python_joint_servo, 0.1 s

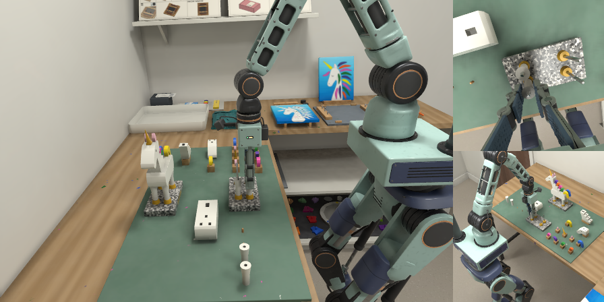R joints -2 27 4 124 -4 29 9, 421 40 90, 0 0 -100, 1 -100 0, 21. Torso joints 379. Base. Camera 453 825 547, 3 -91 -42, -100 -2 -4
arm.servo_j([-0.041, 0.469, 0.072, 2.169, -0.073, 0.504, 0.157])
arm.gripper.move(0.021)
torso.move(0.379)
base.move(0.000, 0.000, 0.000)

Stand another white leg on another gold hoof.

arm.servo_j([-0.042, 0.468, 0.072, 2.171, -0.073, 0.503, 0.157])
arm.gripper.move(0.039)
